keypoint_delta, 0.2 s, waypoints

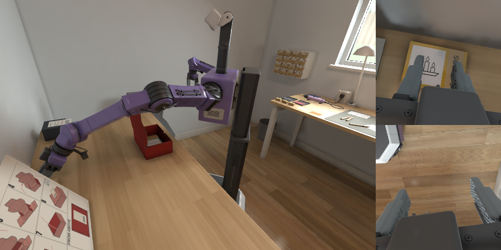R 51 432 1566, 0 100 0, -59 0 81, 94. L -525 500 515, -58 75 -33, -49 1 87, 44. Base. Camera 579, 2 45 89, 100 -3 0

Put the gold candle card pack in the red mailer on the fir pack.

R499500500501500500501499500 L499504500501499500501499500
